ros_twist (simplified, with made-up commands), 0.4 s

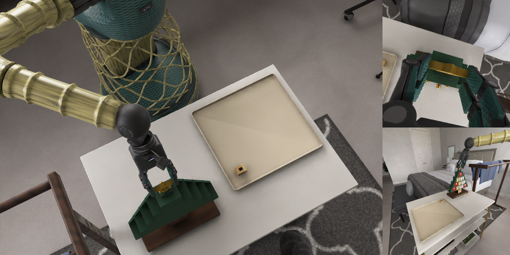R 840 -377 365, 43 -8 -90, -20 -98 0, 57. Base. Camera 1206 -472 1491, -36 21 -91, 62 78 -6

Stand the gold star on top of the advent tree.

twist: {linear: {x: 0.000, y: 0.001, z: 0.001}, angular: {x: 0.00, y: -0.01, z: 0.00}}
gripper: {position: 0.074}
cmd_vel: {linear: {x: 0.000, y: 0.000}, angular: {z: 0.000}}
